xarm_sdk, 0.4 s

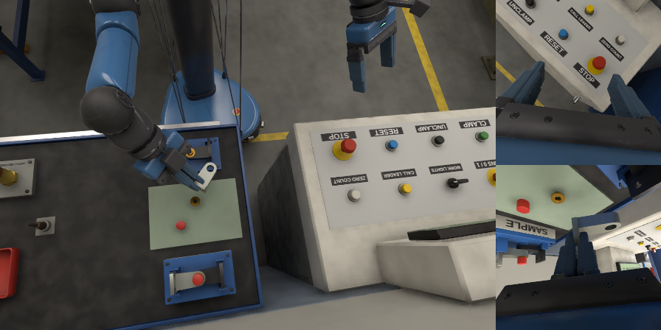R 580 -208 106, 52 39 -76, -60 80 0, 7. L 511 244 193, 61 22 -76, 34 -94 0, 94. Base. Camera 721 -206 676, -23 20 -95, 39 92 10
right.set_servo_cartesian([580.0, -208.2, 106.3, -179.7, 40.5, -143.1])
right.set_gripper_position(63)
left.set_servo_cartesian([511.2, 243.6, 193.4, -179.9, -40.1, 19.8])
left.set_gripper_position(850)
base.move(0.0, 0.0, 0.0)

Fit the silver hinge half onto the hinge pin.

right.set_servo_cartesian([545.3, -217.2, 109.5, -180.1, 40.6, -159.5])
right.set_gripper_position(0)
left.set_servo_cartesian([511.1, 243.8, 193.3, -179.9, -40.1, 19.8])
base.move(0.1, 0.1, 0.0)
